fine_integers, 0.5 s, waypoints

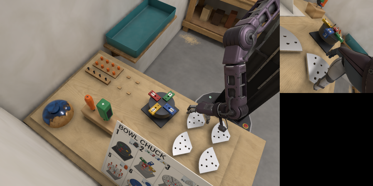R 534 -76 59, 0 -2 -100, 25 -97 2, 81, tips 12 -10 103, 20 89 104, 5 90 105, -8 34 55, -18 33 50. Base. Camera 978 -6 854, -35 -38 -86, -75 66 2
53361,-7600,5882,30989,3968,-40,8060,1228,-1040,10301,2043,8890,10413,545,8956,10523,-808,3387,5519,-1829,3277,4999,0,0,0

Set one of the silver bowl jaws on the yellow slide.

53348,-7608,3373,30992,3987,-12,6326,1232,-352,10440,2015,7886,10559,543,8332,10524,-808,3387,5530,-1818,3278,5007,7,-5,0
